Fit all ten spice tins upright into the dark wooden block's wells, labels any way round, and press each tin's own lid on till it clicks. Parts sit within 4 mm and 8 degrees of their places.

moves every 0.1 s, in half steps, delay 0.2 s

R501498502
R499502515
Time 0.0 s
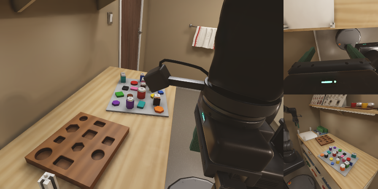C531 R528558285500600500520500598110e591465343

R497504537
R496508566
R491510591
R489514604
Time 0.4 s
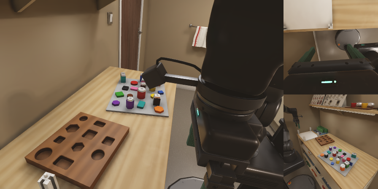C531 R527559293500600500520500598110e593464347

R489514609500500500460
R489514611500500500460
R489514611500500500478
R489516611
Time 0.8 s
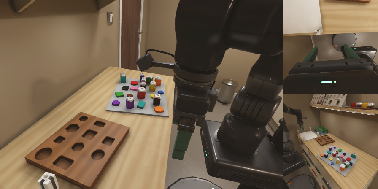C531 R525562313500600499520501598079e596463354

R489516611503500501500
R489514611
R487514611
R487514611
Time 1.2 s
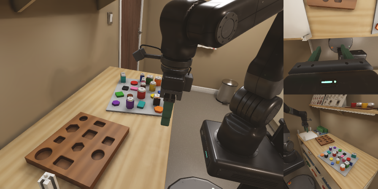C531 R522565337500600499520501598067e600462360

R489516609
R489516609
R487514611
R487514611
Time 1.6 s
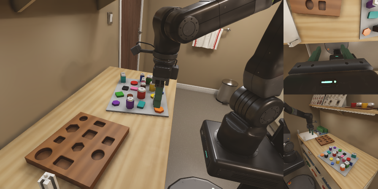C531 R520569361500600499520501598067e599462362

R487516609
R487516609
R487516611
R487516611
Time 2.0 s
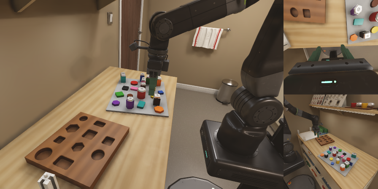C531 R517572386500600499520501598067e593463365

R487514611
R487516609
R487520609
R487524609
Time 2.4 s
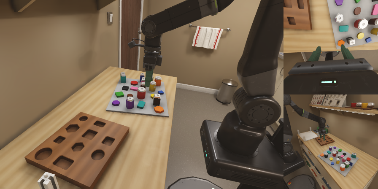C531 R515576410500600499520501598067e583465371

R488526607
R489534604
R490544600
R491556583
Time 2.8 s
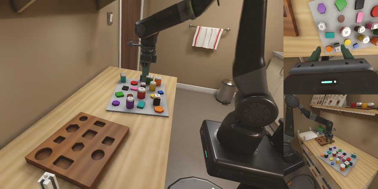C531 R512583437500600499520501598067e569471386

R492564561
R496558535
R499544511
R502524499
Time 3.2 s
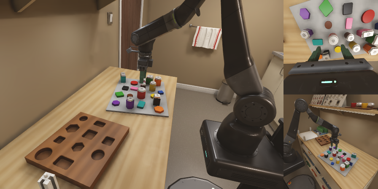C531 R510595450500600499520500598067e561478396

R501508497
hold
hold
hold
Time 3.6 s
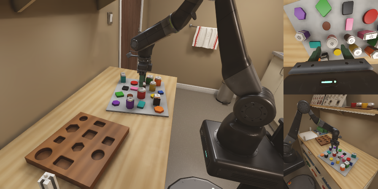C531 R510599451500600500520500598067e557480399

hold
R503498497
R503496497
hold
R501498497
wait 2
R503510501
R502530506
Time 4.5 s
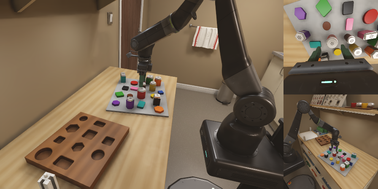C531 R510599451500600500520500598067e558480399

R502544508
R502550506
R503548501
R502538499
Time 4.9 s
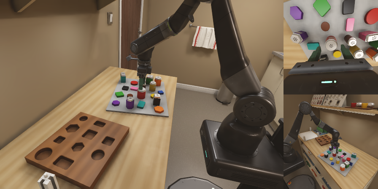C531 R510607453500600500520500598067e553484402

R501522497
hold
hold
R501498497500500500471
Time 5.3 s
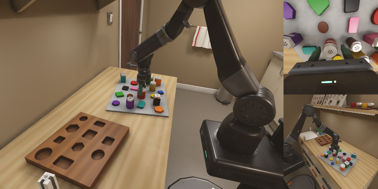C531 R510614453500600500520500598067e550487404

hold
hold
hold
hold
hold
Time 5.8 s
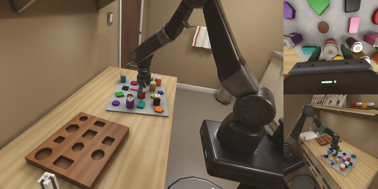C531 R510614453500600500520500598060e550487404

hold
hold
R502476499
R502454499
R501432497
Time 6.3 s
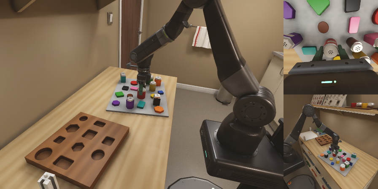C531 R510614453500600500520500598048e550487404

R501418496
R493422485
R480438471
R462458447
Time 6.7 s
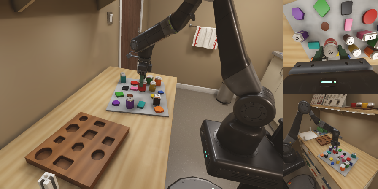C531 R510596452500600500520500598048e558480398

R447472427
R440484416
R439492415
R439498415
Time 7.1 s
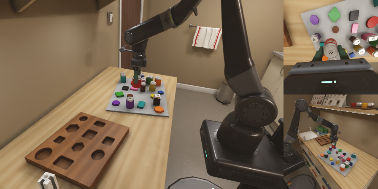C531 R500590440500600500520500598048e558478392

R439500415
R439500415
R440500416
R440500416
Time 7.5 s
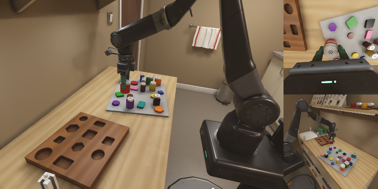C531 R486590421500600500520500598048e553479383

R437500415
R439502415
R440500416
R440500416
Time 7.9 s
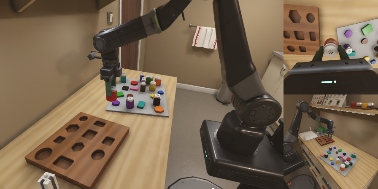C531 R472590402500600500520500598048e546482375

R440500416
R438500417
R438500417
R440500416
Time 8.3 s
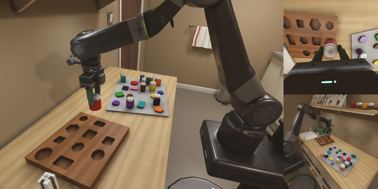C531 R456591381500600500520500598048e536489365

R440500416
R440502416
R440504416
R440506418
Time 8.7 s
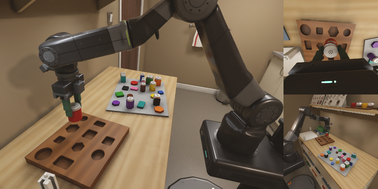C531 R444591365501600500520500598048e530495358

R441508420
R448514430
R460522446
R478524469
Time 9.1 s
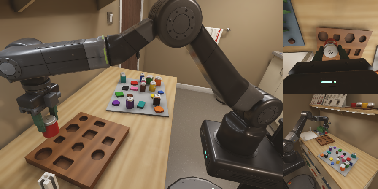C531 R430593347501600500520500598048e521508348

R493522490
R500512500
hold
hold
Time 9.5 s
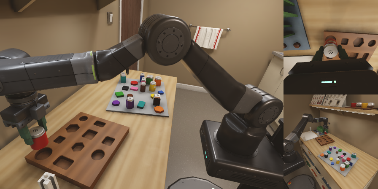C531 R425599341500600500520500598048e516517344

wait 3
R504498505
hold
R503496503
hold
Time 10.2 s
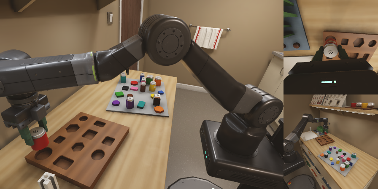C531 R426599341500600500520500598048e515517344

hold
R504514499
R503532497
R503542497
R502542499
